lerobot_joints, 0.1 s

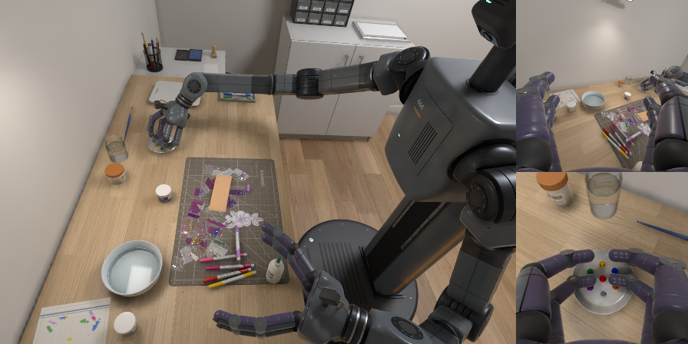R joints 48 35 -33 51 -110 54 -127, 885 -298 26, 57 32 -76, 49 -87 0, 19, tips 22 -19 156, 22 19 156, -22 19 156, -22 -19 156. L joints -14 17 37 124 -90 60 -135, 577 342 303, 87 -49 -7, -48 -87 11, 151, tips 22 88 176, 22 -88 176, -22 -88 176, -22 88 176. Torso joints 550. Camera 624 567 834, -11 -66 -74, -99 6 10
{"right_j1.pos": 48.3, "right_j2.pos": 34.8, "right_j3.pos": -33.4, "right_j4.pos": 51.2, "right_j5.pos": -109.7, "right_j6.pos": 54.4, "right_j7.pos": -127.4, "right_grip.pos": 13, "right_thumb_x.pos": 22.1, "right_thumb_y.pos": -19.4, "right_thumb_z.pos": 156.1, "right_index_x.pos": 22.1, "right_index_y.pos": 19.2, "right_index_z.pos": 155.7, "right_middle_x.pos": -22.1, "right_middle_y.pos": 19.4, "right_middle_z.pos": 155.7, "right_ring_x.pos": -22.1, "right_ring_y.pos": -19.2, "right_ring_z.pos": 155.6, "left_j1.pos": -13.7, "left_j2.pos": 16.8, "left_j3.pos": 37.5, "left_j4.pos": 123.8, "left_j5.pos": -90.5, "left_j6.pos": 59.8, "left_j7.pos": -135.3, "left_grip.pos": 100, "left_thumb_x.pos": 22.1, "left_thumb_y.pos": 87.6, "left_thumb_z.pos": 175.9, "left_index_x.pos": 22.1, "left_index_y.pos": -87.7, "left_index_z.pos": 175.8, "left_middle_x.pos": -22.1, "left_middle_y.pos": -87.7, "left_middle_z.pos": 175.8, "left_ring_x.pos": -22.1, "left_ring_y.pos": 87.7, "left_ring_z.pos": 175.8, "t1.pos": 549.9}

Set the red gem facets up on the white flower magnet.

{"right_j1.pos": 47.9, "right_j2.pos": 34.5, "right_j3.pos": -33.5, "right_j4.pos": 50.5, "right_j5.pos": -109.6, "right_j6.pos": 53.6, "right_j7.pos": -128.0, "right_grip.pos": 13, "right_thumb_x.pos": 22.1, "right_thumb_y.pos": -19.6, "right_thumb_z.pos": 156.2, "right_index_x.pos": 22.1, "right_index_y.pos": 19.4, "right_index_z.pos": 155.8, "right_middle_x.pos": -22.1, "right_middle_y.pos": 19.7, "right_middle_z.pos": 155.8, "right_ring_x.pos": -22.1, "right_ring_y.pos": -19.4, "right_ring_z.pos": 155.8, "left_j1.pos": -13.7, "left_j2.pos": 16.8, "left_j3.pos": 37.5, "left_j4.pos": 123.7, "left_j5.pos": -90.5, "left_j6.pos": 59.8, "left_j7.pos": -135.4, "left_grip.pos": 100, "left_thumb_x.pos": 22.1, "left_thumb_y.pos": 87.6, "left_thumb_z.pos": 175.9, "left_index_x.pos": 22.1, "left_index_y.pos": -87.7, "left_index_z.pos": 175.8, "left_middle_x.pos": -22.1, "left_middle_y.pos": -87.7, "left_middle_z.pos": 175.8, "left_ring_x.pos": -22.1, "left_ring_y.pos": 87.7, "left_ring_z.pos": 175.8, "t1.pos": 549.9}
